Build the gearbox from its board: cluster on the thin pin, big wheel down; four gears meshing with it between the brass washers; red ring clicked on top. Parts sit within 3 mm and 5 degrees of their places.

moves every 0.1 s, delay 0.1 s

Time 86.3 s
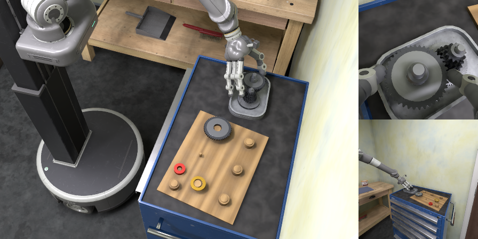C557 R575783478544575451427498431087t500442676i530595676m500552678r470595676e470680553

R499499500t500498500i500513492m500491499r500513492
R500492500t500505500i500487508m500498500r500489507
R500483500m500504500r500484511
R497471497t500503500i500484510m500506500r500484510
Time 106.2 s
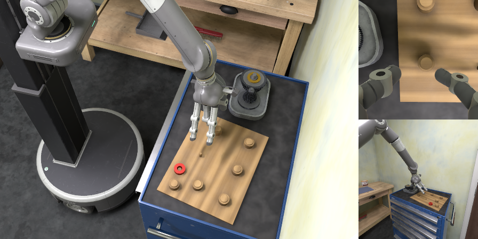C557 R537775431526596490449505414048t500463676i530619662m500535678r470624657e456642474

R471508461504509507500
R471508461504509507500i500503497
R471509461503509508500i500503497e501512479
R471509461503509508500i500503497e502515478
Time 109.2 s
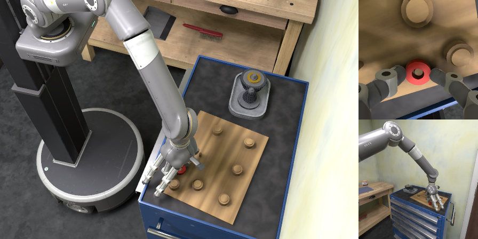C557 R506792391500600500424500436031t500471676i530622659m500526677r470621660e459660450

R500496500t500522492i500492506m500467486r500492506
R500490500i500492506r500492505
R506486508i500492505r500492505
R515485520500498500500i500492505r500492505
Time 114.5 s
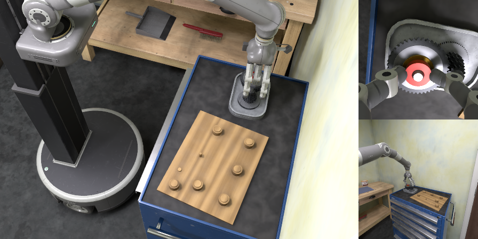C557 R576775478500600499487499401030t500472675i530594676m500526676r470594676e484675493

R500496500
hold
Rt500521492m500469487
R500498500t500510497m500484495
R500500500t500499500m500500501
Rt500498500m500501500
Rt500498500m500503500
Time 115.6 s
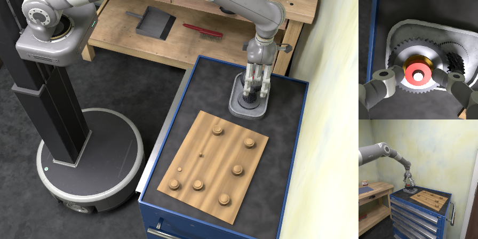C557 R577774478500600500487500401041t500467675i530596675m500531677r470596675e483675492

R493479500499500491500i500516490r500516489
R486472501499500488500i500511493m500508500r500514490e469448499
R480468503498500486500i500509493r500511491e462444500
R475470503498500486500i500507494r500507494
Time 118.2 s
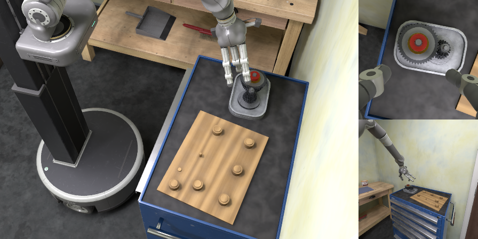C557 R561754480537593495487500401079t500448676i530624657m500551678r470625657e453636495

done
